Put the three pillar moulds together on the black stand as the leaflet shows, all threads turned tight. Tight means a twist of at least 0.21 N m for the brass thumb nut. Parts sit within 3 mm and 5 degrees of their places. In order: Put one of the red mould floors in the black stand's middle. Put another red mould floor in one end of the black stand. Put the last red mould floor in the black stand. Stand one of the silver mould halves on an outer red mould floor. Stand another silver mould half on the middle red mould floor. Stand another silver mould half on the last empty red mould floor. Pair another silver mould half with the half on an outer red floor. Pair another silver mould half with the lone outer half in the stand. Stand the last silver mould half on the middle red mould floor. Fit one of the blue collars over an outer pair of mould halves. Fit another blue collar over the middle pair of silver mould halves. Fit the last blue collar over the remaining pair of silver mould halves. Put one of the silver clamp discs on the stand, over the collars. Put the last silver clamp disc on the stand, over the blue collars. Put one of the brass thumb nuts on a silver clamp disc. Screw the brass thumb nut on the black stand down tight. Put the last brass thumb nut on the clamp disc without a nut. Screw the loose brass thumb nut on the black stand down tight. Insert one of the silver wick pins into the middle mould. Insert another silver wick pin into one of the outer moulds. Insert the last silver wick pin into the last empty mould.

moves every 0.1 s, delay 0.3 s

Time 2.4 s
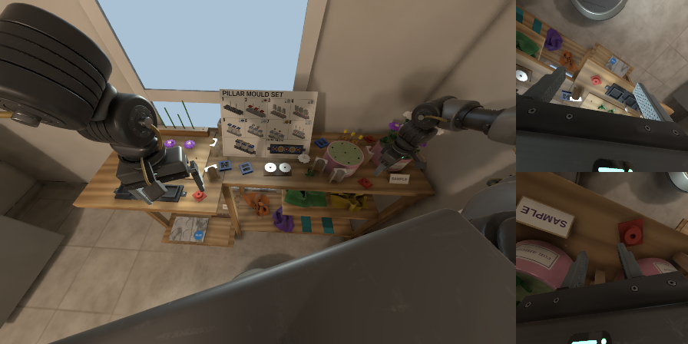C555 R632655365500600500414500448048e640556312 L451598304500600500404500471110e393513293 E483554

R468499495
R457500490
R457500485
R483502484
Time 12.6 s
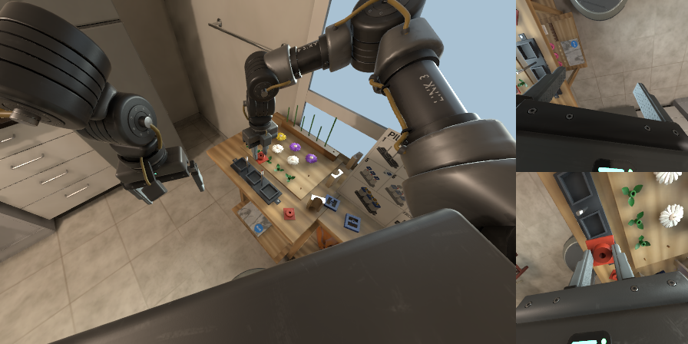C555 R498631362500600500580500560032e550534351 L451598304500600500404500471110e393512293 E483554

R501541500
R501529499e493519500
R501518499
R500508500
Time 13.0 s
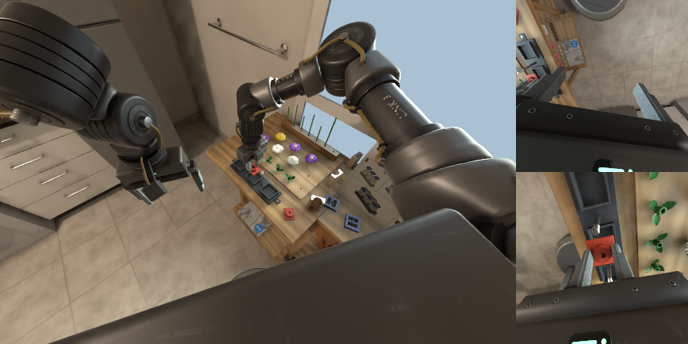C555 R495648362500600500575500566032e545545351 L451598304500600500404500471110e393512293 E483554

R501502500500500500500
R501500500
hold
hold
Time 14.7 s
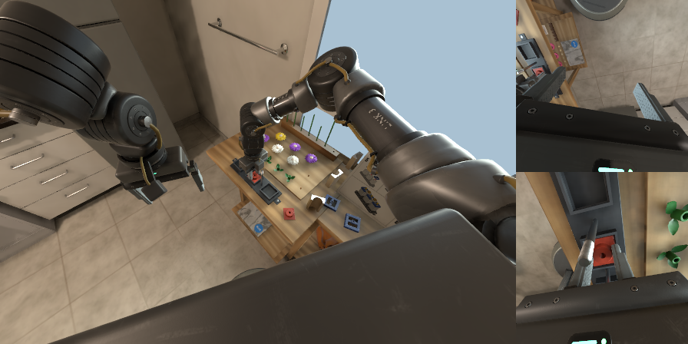C555 R496661362500600500574500567032e544553352 L451597304500600500404500471110e393512293 E483554

hold
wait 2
R500500500500500500510
R500501500500500500508
hold
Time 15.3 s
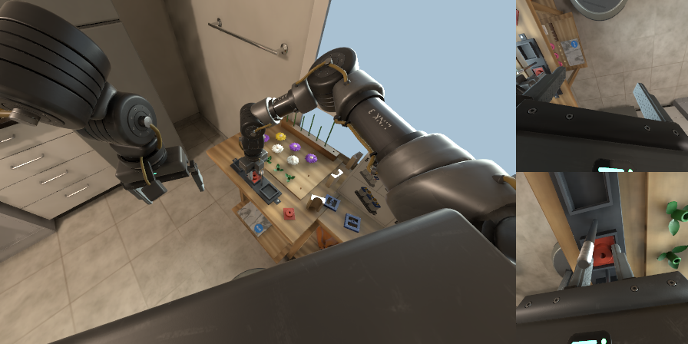C555 R496661362500600500574500567032e544553352 L451597304500600500404500471110e393512293 E483554

R500501500
hold
hold
hold
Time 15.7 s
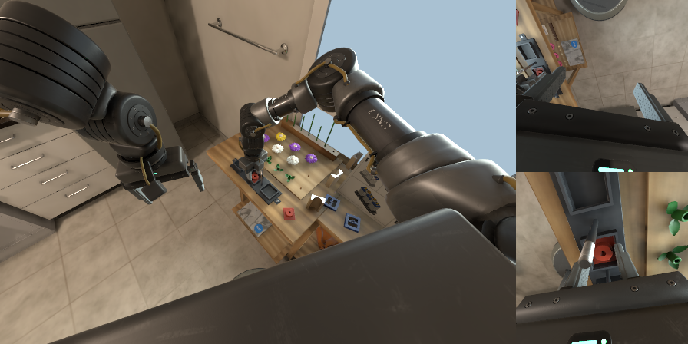C555 R496661362500600500574500567040e544553352 L451597304500600500404500471110e393512293 E483554

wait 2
R500492500
R501484499500501500508
R505482495500503500500
R511486487500506500500
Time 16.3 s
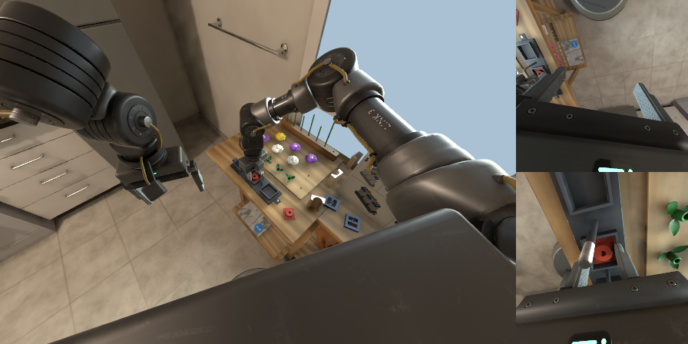C555 R496660362500600500574500567040e543553352 L451597304500600500404500471110e393512293 E483554

R521492475500512500500
R531497464500519500500
R539500455500523500500e534502502
R543500450499526500500e535501501
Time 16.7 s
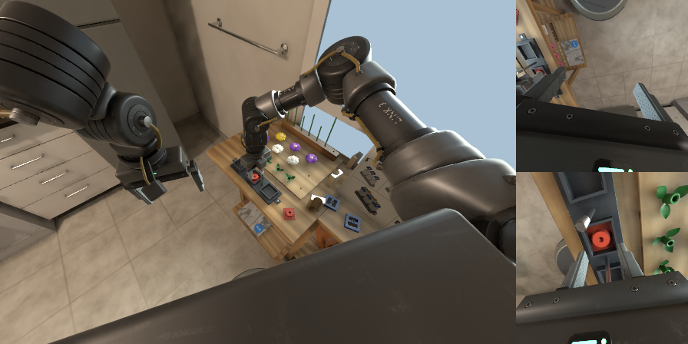C555 R501654356500600500581500559048e551548353 L451597304500600500404500471110e393512293 E483554

R544500449499526500500
R542500450499525500500
R535502458499521499500
R526504470500516499500
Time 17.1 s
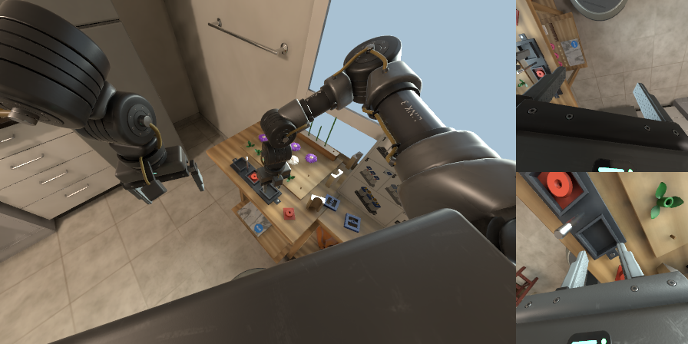C555 R518654336499600500597500526048e566550353 L451598304500600500404500471110e393512293 E483554

R515509482500510499500
R506511492
R502508497499501500500
hold
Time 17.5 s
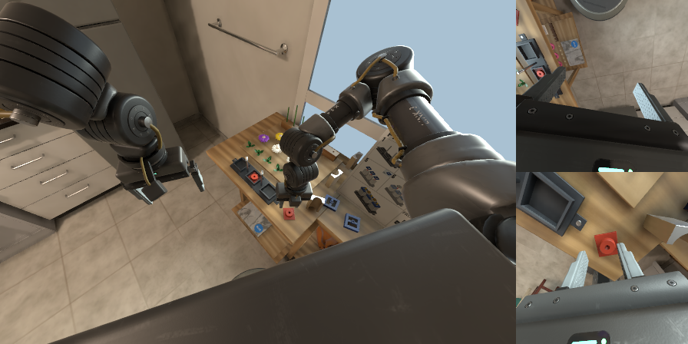C555 R530655323500600501600500502048e571553353 L451598304500600500404500471110e393513293 E483554

R500500500
hold
hold
hold
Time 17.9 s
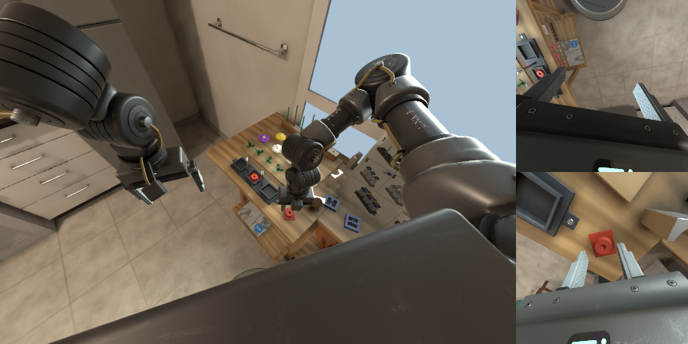C555 R531658321500600500600500500048e572556353 L451598304500600500404500471110e393512293 E483554

R500503501
R501507501500499500500
R501512500
R501515500
R500513500e503517498
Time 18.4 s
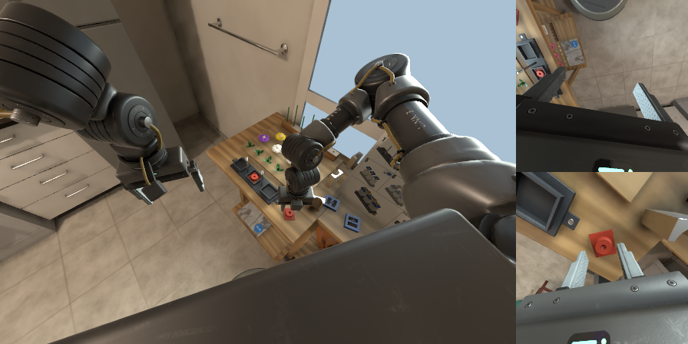C555 R531658322500600500600500500048e573557353 L451598304500600500404500471110e393512293 E483554

R500508500e504514498
R500504499e502509498
hold
hold
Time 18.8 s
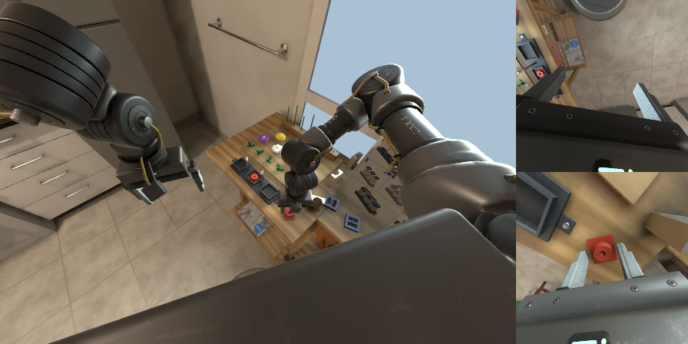C555 R531664322500600500600500501048e574563352 L451597304500600500404500471110e393512293 E483554

R500500500
R500500500500500500477
hold
hold
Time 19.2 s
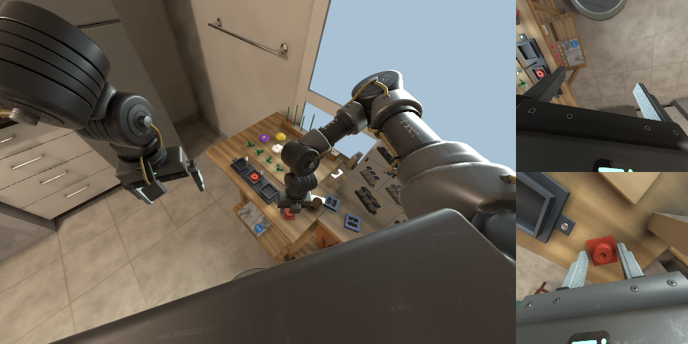C555 R531664322500600500600500501048e574564352 L451597304500600500404500471110e393512293 E483554

R500500500
hold
hold
R500500500500500500490
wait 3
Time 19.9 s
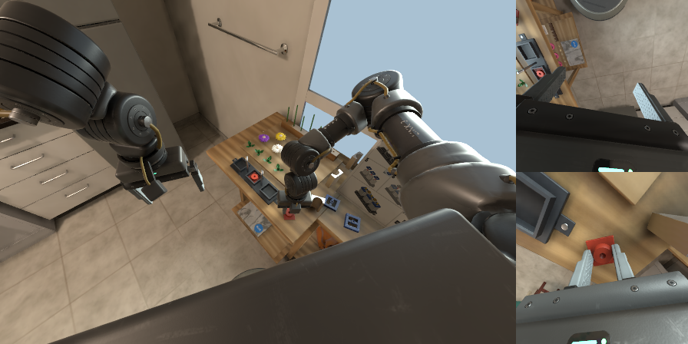C555 R531665322500600500600500501032e574564352 L451597304500600500404500471110e393512293 E483554

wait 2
R499493501
R497483503500499500500
R491469510500496500500
R482458520500493500500
R472452531500489499500
R465450540500486499500e483453498
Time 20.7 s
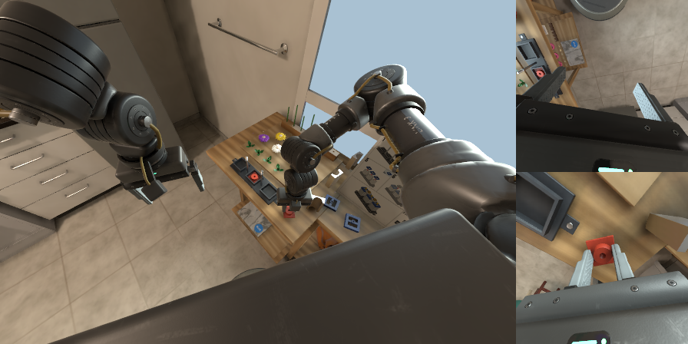C555 R529657324500600500600500504032e573558353 L451597304500600500404500471110e393512293 E483554

R461454545500484500500e480458496
R459460547500484500500
R458472548500483500500
R458486548500483501500
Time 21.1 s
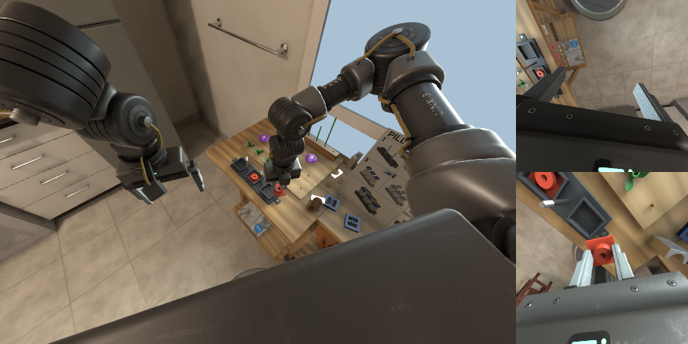C555 R515637340500600500597500523032e567539352 L451598304500600500404500471110e393512293 E483554

R459496548501484501500
R459500548501484500500
R462503544501484500500e449504492
R466507540501485500500
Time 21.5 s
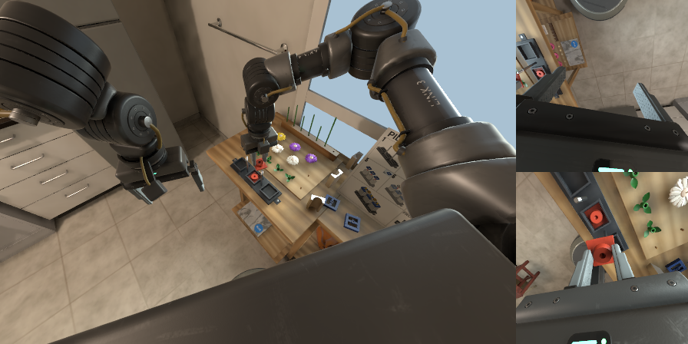C555 R499628358500600499590500544032e556534351 L451597304500600500404500471110e393512293 E483554

R474517531501489500500
R483528520501493500500
R493539510
R499546503
